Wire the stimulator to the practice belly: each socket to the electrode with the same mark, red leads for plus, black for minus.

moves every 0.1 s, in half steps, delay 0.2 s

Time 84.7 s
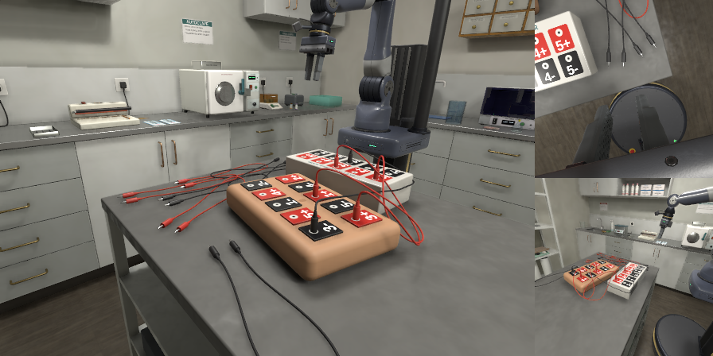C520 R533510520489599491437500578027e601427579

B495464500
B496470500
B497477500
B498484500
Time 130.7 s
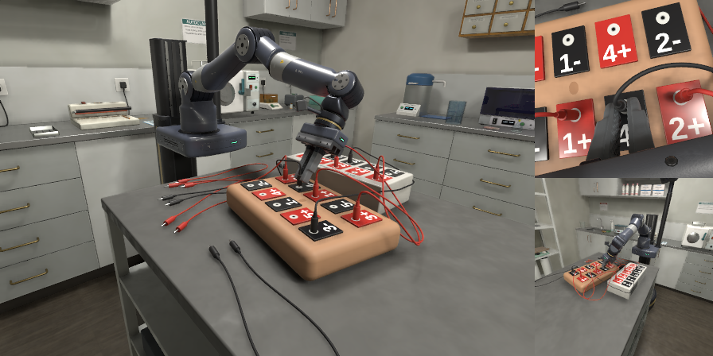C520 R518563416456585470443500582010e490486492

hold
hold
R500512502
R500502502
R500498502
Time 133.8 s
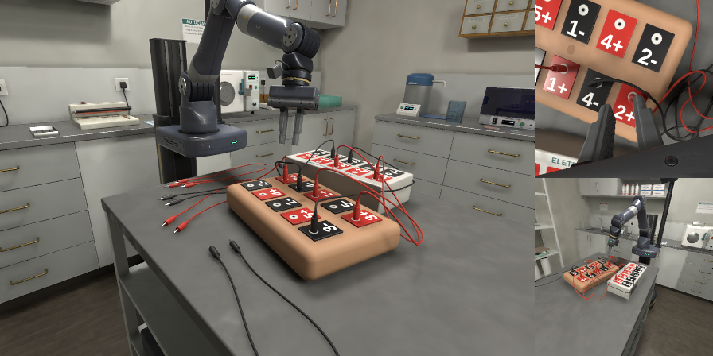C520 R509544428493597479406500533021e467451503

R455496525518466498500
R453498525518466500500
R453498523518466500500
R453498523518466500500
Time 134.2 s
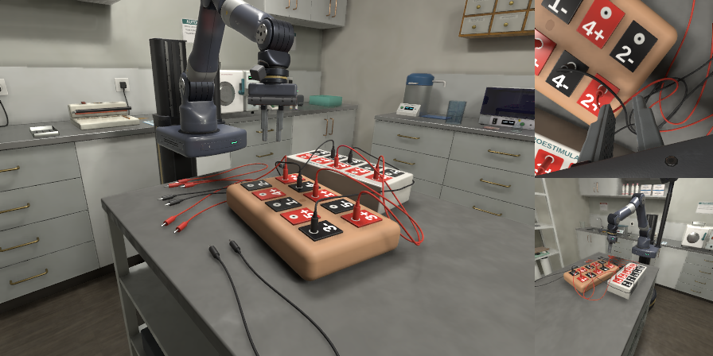C520 R499543433499600491400500507021e460447504

R453498523518466502500
R451498523518466504500
R453498523518466504500
R453496523517466506500
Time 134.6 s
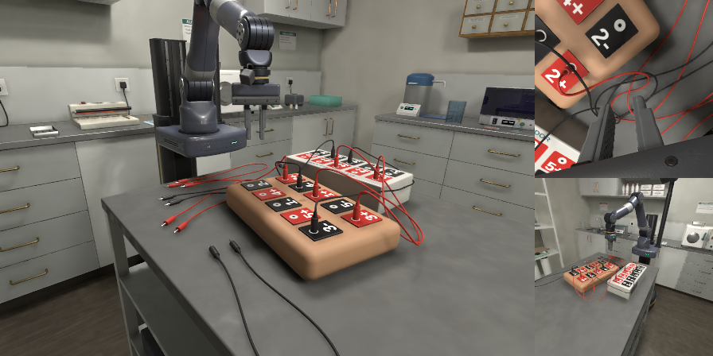C520 R489543438499600505402500481021e456446503

R455496523517466508500
R455498521517466508500
R453498521515466510500
R453498521515466510500
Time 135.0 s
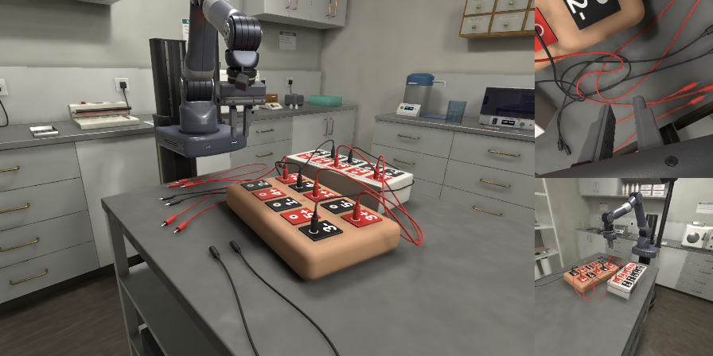C520 R478543443491598518411500454021e454446502

R455496521515466512500
R455498521513468512500
R455498521513468514500
R453498521513466514500
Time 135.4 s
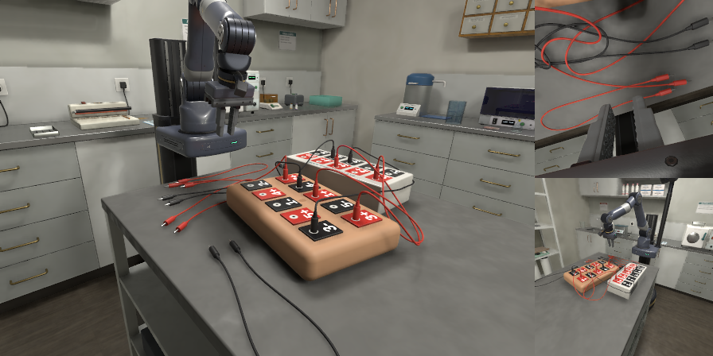C520 R470542446479595524424500435021e453446502

R455500521512466516500
R455502521510466515500
R457504521508466515500
R458508519508466517500
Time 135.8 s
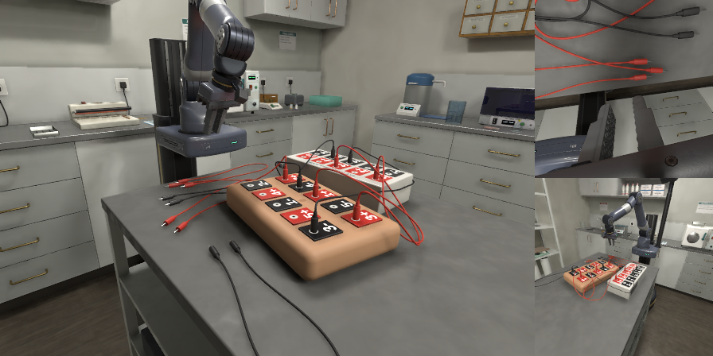C520 R460542451464590525443500418021e453445503

R460514518508466517500
R464520516506466517500
R466524516504466517500
R472530515504466519500
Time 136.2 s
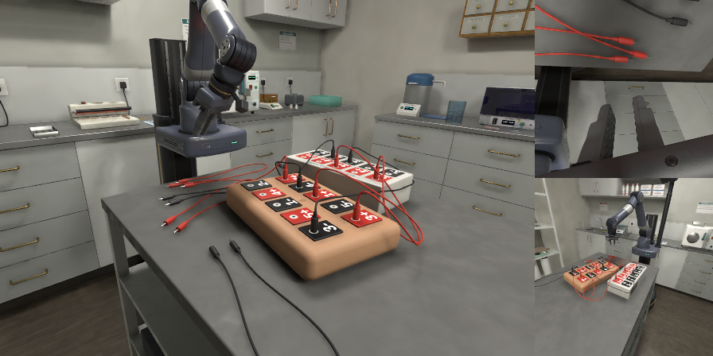C520 R451545455447583519467501406021e454444505

R477536511502466518500
R483542506500466518500
R490544503500466518500
R496544502500468518500
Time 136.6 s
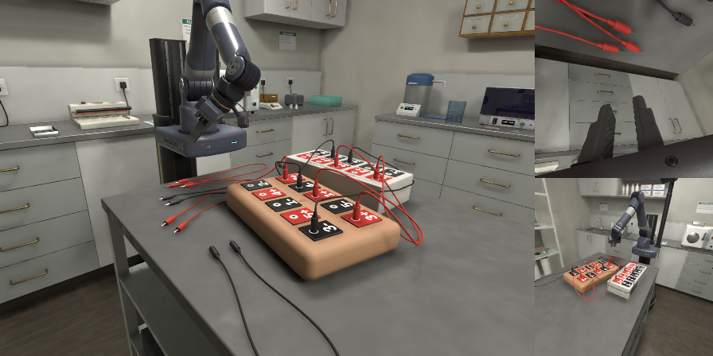C520 R445552458433574505493500400021e458446505

R498544502498468516500
R500536500499474512500
R500516500499488506500
hold
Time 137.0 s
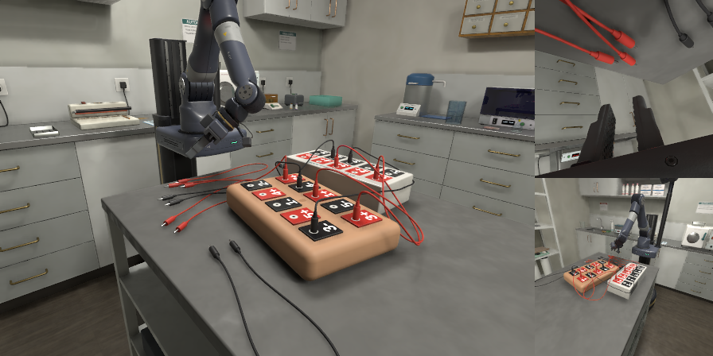C520 R444562458425565487517500401021e465451502

hold
hold
hold
R500520500497484508500
R500538500494470513500
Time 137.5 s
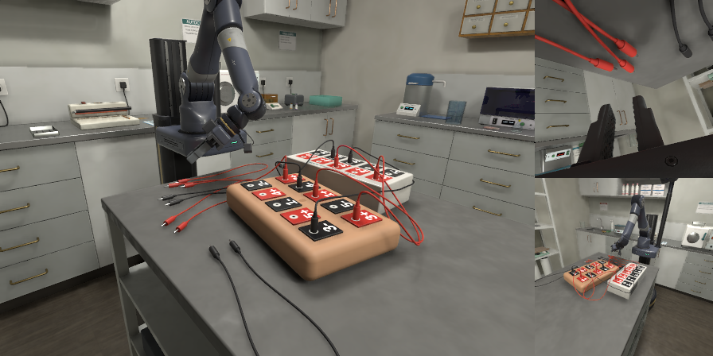C520 R444563458425564485520500402021e466452502

R502538500494466517500
R502526500494468515500
R502514500497480508500
hold
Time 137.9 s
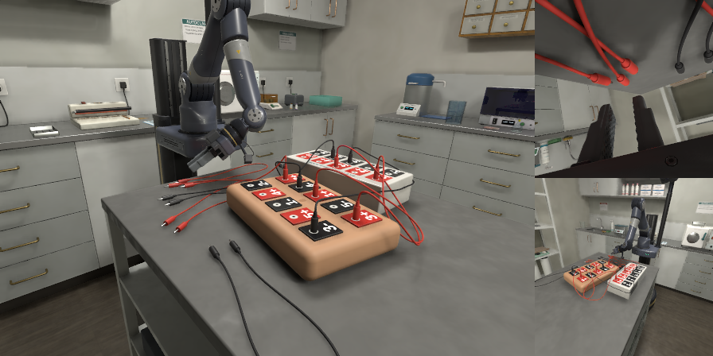C520 R445571457424554465542500409021e473458499

hold
hold
R471504487498488502500
R444510476498474502500
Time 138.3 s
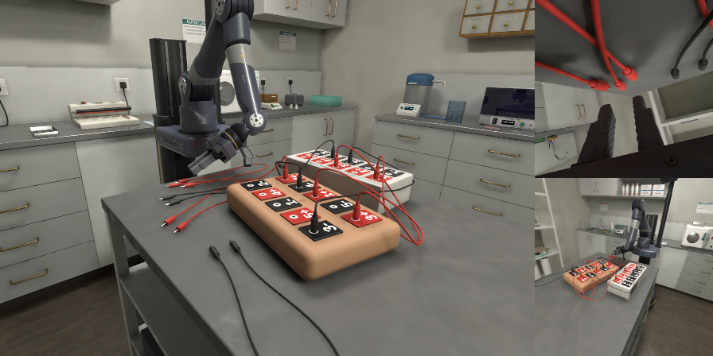C520 R445571457424554462545500411021e474459499

R442516475500468500500
R458518481500470500500
R473526489500482500500
R485530494
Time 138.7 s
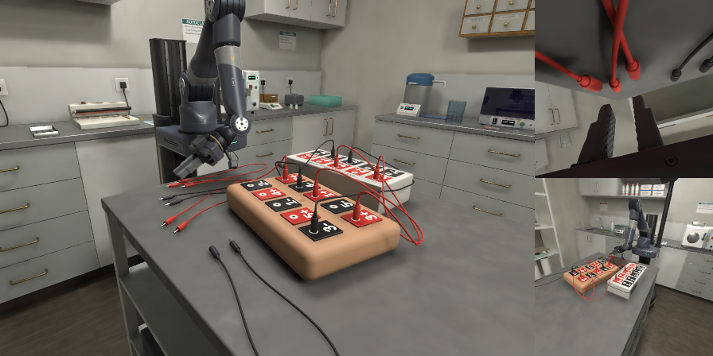C520 R434575452434553447563500422021e467459494

R492524497
R498514500
R500508502
hold
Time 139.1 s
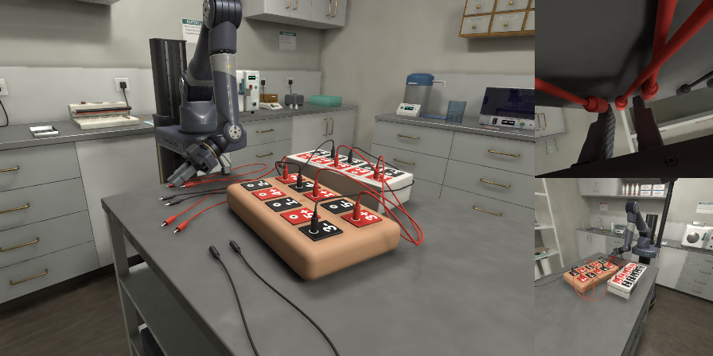C520 R432580451435553445565500424021e467464490

hold
R500502502500500498479
hold
hold
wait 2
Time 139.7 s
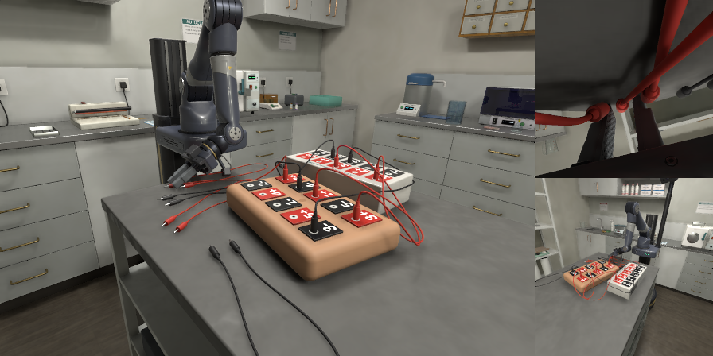C520 R432580452435553445565500424021e467464489

hold
R500502498
hold
hold
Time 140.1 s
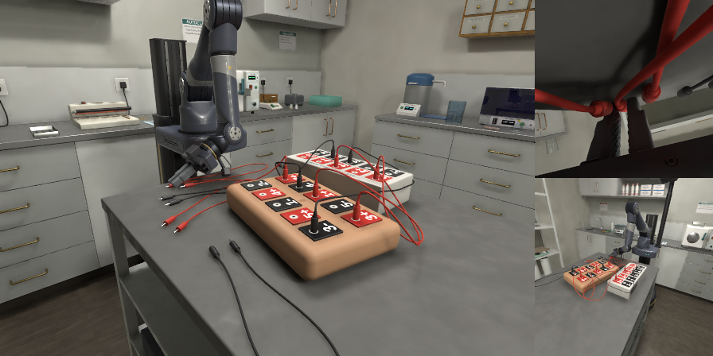C520 R432580452435553445565500424010e467464489

hold
R500478498
R500452500502500498500
R496424502507502491500
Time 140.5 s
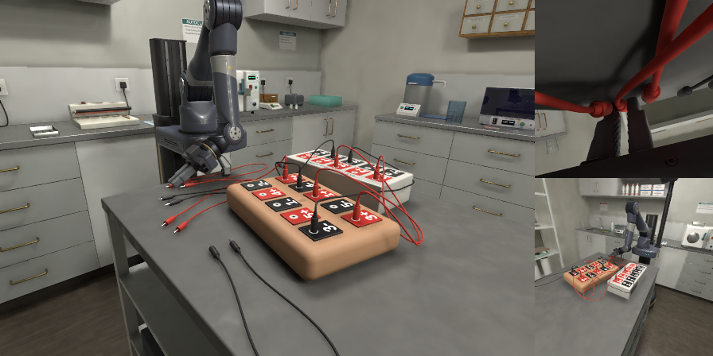C520 R432578451435553445565500424010e466463491

R496406502510502483500
R496396502512504479500
R498398502513504477500
R504400498513504477500
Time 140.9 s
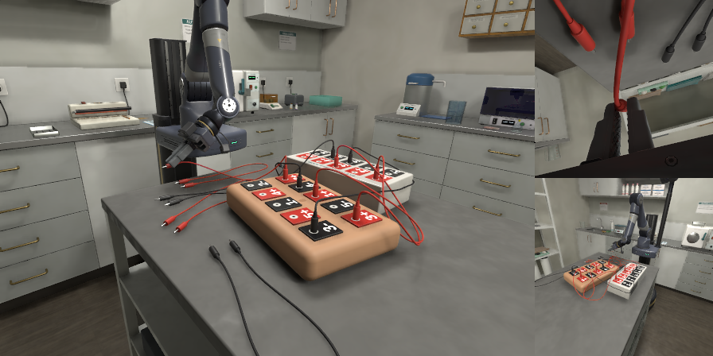C520 R432559452441563450563499423010e454443508

R514402498514504480500
R535412496514504480500
R557428492515504478500
R578450489515504478500
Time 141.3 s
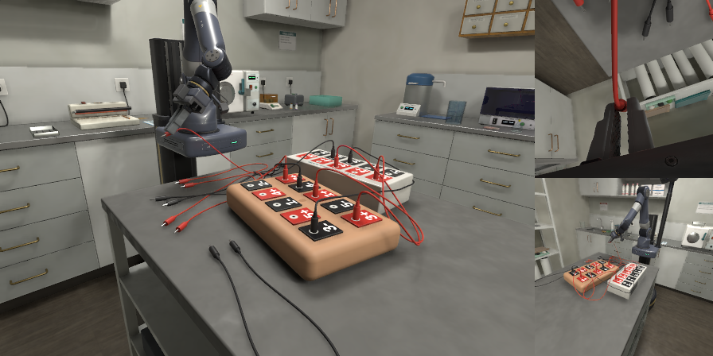C520 R436538451451577459560495420010e442431528

R590470488515504478500
R596488487514504480500
R598498487515504478500
R598504487513502477500
